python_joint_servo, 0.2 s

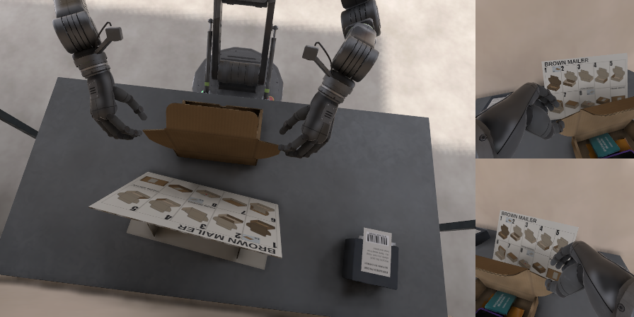R joints 60 42 -48 87 61 -54 47, 628 -176 1028, 13 54 -83, 99 -7 12, 30, tips 15 24 125, 21 69 125, 4 69 125, -13 69 122, -27 72 109. L joints 48 27 -21 89 47 -70 37, 624 175 1028, 14 -54 -83, -99 -9 -11, 30, tips 15 -24 124, 21 -69 126, 4 -69 125, -12 -70 122, -27 -71 109. Torso joints 325. Base. Camera 882 86 1655, -30 -2 -95, -12 99 1
right.servo_j([1.053, 0.726, -0.834, 1.517, 1.070, -0.943, 0.824])
right.gripper.move(0.030)
right.move_thumb(0.015, 0.024, 0.125)
right.move_index(0.021, 0.069, 0.125)
right.move_middle(0.004, 0.069, 0.125)
right.move_ring(-0.013, 0.069, 0.122)
right.move_little(-0.027, 0.072, 0.109)
left.servo_j([0.832, 0.472, -0.361, 1.549, 0.817, -1.227, 0.643])
left.gripper.move(0.030)
left.move_thumb(0.015, -0.024, 0.124)
left.move_index(0.021, -0.069, 0.126)
left.move_middle(0.004, -0.069, 0.125)
left.move_ring(-0.012, -0.070, 0.122)
left.move_little(-0.027, -0.071, 0.109)
torso.move(0.325)
base.move(0.000, 0.000, 0.000)

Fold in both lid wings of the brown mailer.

right.servo_j([1.053, 0.725, -0.836, 1.517, 1.068, -0.940, 0.821])
right.move_thumb(0.015, 0.025, 0.124)
right.move_ring(-0.013, 0.070, 0.122)
left.servo_j([0.829, 0.473, -0.359, 1.549, 0.818, -1.220, 0.640])
left.move_index(0.021, -0.068, 0.125)
left.move_middle(0.004, -0.070, 0.125)
left.move_little(-0.027, -0.072, 0.109)
